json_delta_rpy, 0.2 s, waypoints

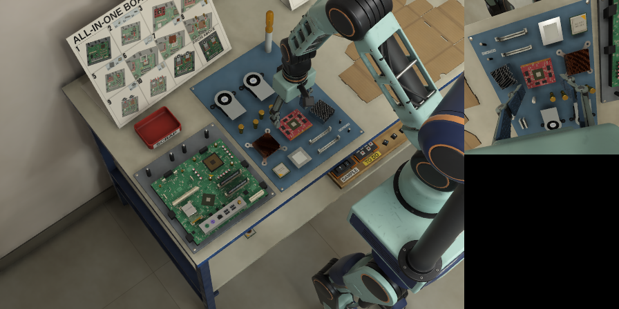R 451 28 59, 0 1 -100, -1 100 1, 87. Base. Camera -184 678 1521, 38 -27 -88, -61 -80 -2

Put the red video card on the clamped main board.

{"arm": {"position": {"x": 0.3, "y": -1.0, "z": -4.0}, "rotation": {"roll": -0.1, "pitch": -0.1, "yaw": -0.1}}, "base": {"forward": -0.1, "left": -0.4, "turn_left": 0.0}}
